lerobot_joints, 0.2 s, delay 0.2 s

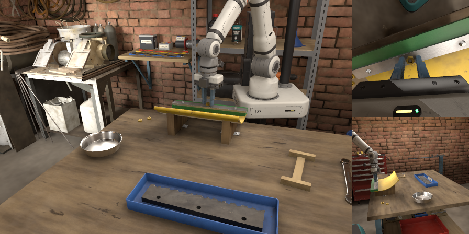R joints 44 14 120 0 46 -12, 365 -300 100, 0 0 -100, 53 85 0, 25. Torso joints 421. Base. Camera 1416 -352 529, -90 -7 -43, -6 100 -4
{"j1.pos": 44.5, "j2.pos": 14.0, "j3.pos": 119.5, "j4.pos": -0.3, "j5.pos": 46.4, "j6.pos": -12.0, "grip.pos": 23, "t1.pos": 421.2, "forward.pos": 0.0, "left.pos": 0.0, "turn_left.pos": 0.0}

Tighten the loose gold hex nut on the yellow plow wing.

{"j1.pos": 44.4, "j2.pos": 14.2, "j3.pos": 119.2, "j4.pos": -0.3, "j5.pos": 46.8, "j6.pos": -63.3, "grip.pos": 23, "t1.pos": 421.2, "forward.pos": 0.1, "left.pos": 0.0, "turn_left.pos": 0.0}
